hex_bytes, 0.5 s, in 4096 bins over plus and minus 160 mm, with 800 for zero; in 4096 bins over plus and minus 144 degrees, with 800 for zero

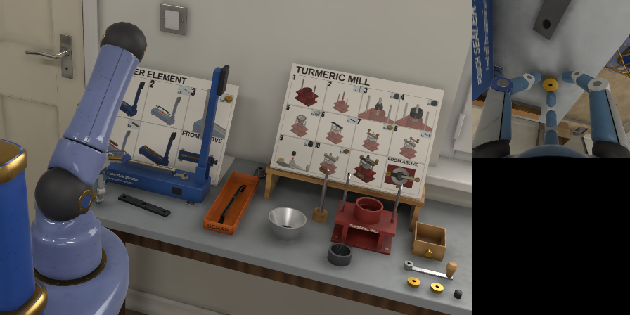R -316 928 1452, 0 100 1, -43 1 -90, 40, tips 0 -28 146, 24 14 146, -24 14 146. Base. Camera 947, 4 47 88, 100 -9 0

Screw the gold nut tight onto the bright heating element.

801802810800800800C8E8008387FF7CC7E58018357E6801800800800
